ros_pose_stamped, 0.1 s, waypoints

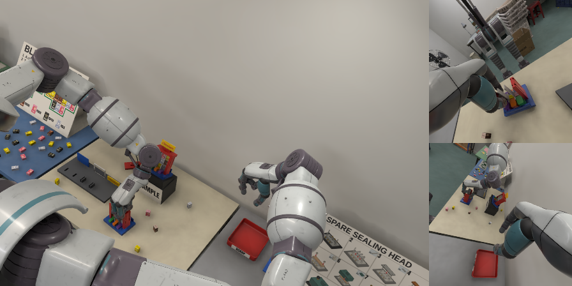R 636 -433 330, 1 0 -100, 27 96 0, 21, tips 21 29 153, 22 87 155, 9 54 93. L 468 -42 74, -7 -7 -100, 100 3 -7, 7, tips 21 -38 153, 24 -74 155, 8 -55 81. Base. Camera -224 -643 1274, 69 30 -66, 53 -83 17
right_pose: {position: {x: 0.6357, y: -0.4330, z: 0.3296}, orientation: {x: 0.138, y: 0.990, z: 0.000, w: 0.004}}
right_gripper: {position: 0.0209}
right_thumb: {thumb_x: 0.0212, thumb_y: 0.0294, thumb_z: 0.1532}
right_index: {index_x: 0.0224, index_y: 0.0872, index_z: 0.1552}
right_middle: {middle_x: 0.0089, middle_y: 0.0541, middle_z: 0.0927}
left_pose: {position: {x: 0.4675, y: -0.0420, z: 0.0735}, orientation: {x: -0.696, y: -0.716, z: 0.048, w: 0.002}}
left_gripper: {position: 0.0068}
left_thumb: {thumb_x: 0.0209, thumb_y: -0.0376, thumb_z: 0.1533}
left_index: {index_x: 0.0239, index_y: -0.0742, index_z: 0.1553}
left_middle: {middle_x: 0.0085, middle_y: -0.0553, middle_z: 0.0815}
base: {forward: 0.0000, left: 0.0000, turn_left: 0.000}

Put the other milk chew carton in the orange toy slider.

right_pose: {position: {x: 0.6361, y: -0.4336, z: 0.3303}, orientation: {x: 0.138, y: 0.990, z: 0.000, w: 0.004}}
right_gripper: {position: 0.0207}
right_thumb: {thumb_x: 0.0213, thumb_y: 0.0294, thumb_z: 0.1532}
right_index: {index_x: 0.0223, index_y: 0.0870, index_z: 0.1552}
right_middle: {middle_x: 0.0089, middle_y: 0.0542, middle_z: 0.0929}
left_pose: {position: {x: 0.4677, y: -0.0420, z: 0.0734}, orientation: {x: -0.699, y: -0.714, z: 0.048, w: 0.002}}
left_gripper: {position: 0.0187}
left_thumb: {thumb_x: 0.0219, thumb_y: -0.0309, thumb_z: 0.1533}
left_index: {index_x: 0.0231, index_y: -0.0836, index_z: 0.1553}
left_middle: {middle_x: 0.0084, middle_y: -0.0549, middle_z: 0.0864}
base: {forward: 0.0001, left: 0.0003, turn_left: -0.001}
